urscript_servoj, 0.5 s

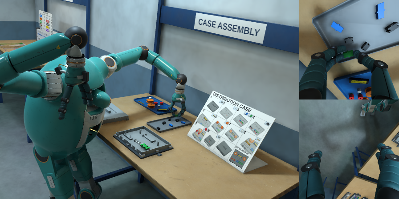R joints 119 110 -70 113 122 -115 -53, 298 -400 381, 1 0 -100, 0 100 0, 126, tips 0 -75 146, 12 74 147, -12 74 147. L joints 62 98 -73 90 -79 65 -138, 399 549 43, 0 1 -100, -81 -59 -1, 19, tips 0 18 145, 12 -15 145, -12 -20 147. Torso joints 468. Base. Camera 856 -1189 780, -33 88 -34, 92 38 9
servoj([2.0744, 1.9159, -1.2178, 1.9727, 2.1297, -2.0043, -0.9280]) # right
rq_move(0) # right
set_thumb([0.000, -0.075, 0.146]) # right
set_index([0.012, 0.074, 0.147]) # right
set_middle([-0.012, 0.074, 0.147]) # right
servoj([1.0866, 1.7096, -1.2768, 1.5795, -1.3773, 1.1361, -2.4000]) # left
rq_move(217) # left
set_thumb([0.000, 0.018, 0.145]) # left
set_index([0.012, -0.015, 0.145]) # left
set_middle([-0.012, -0.020, 0.147]) # left
set_torso([0.468])
set_base([0.000, 0.000, 0.0000])

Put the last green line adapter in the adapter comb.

servoj([2.0729, 1.9151, -1.2192, 1.9727, 2.1290, -2.0027, -0.9285]) # right
servoj([1.2225, 1.7119, -1.3073, 1.9285, -1.4902, 1.1935, -1.1848]) # left
rq_move(246) # left
set_thumb([0.000, 0.014, 0.144]) # left
set_middle([-0.012, -0.015, 0.145]) # left
set_base([0.000, 0.000, -0.0001])
